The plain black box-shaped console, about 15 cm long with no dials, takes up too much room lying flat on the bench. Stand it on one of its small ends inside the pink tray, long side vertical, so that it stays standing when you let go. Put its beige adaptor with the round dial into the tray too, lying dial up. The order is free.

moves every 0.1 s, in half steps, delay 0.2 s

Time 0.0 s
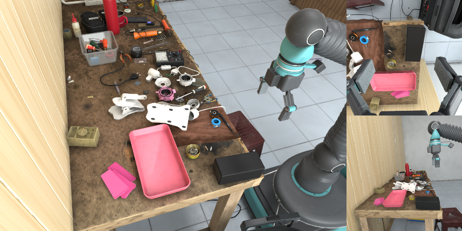C547 R574624378500600500531500405096e655614397

hold
R500494500
R500480500e500482500
R500464500e500464500
R500454500e498456500
R500452500e496458499
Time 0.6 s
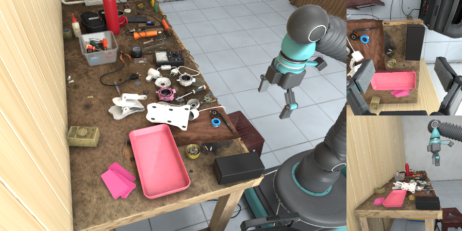C547 R574620378500600500531500405096e655610397

R500458500e500458500
R500470500e506458501
hold
hold
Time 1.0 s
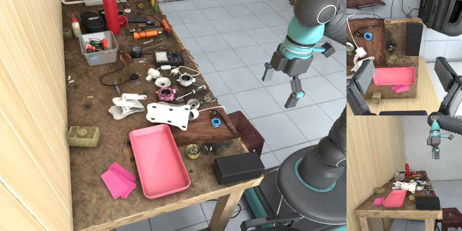C547 R574611377500600500531500405096e655601397

hold
hold
hold
R495528493498502508500
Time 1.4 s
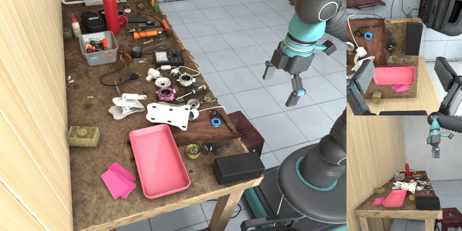C547 R574611377500600500531500405096e655600397

R491558486497502516500
R488580481495504522500
R485590476493504525500
R485596476492504527500
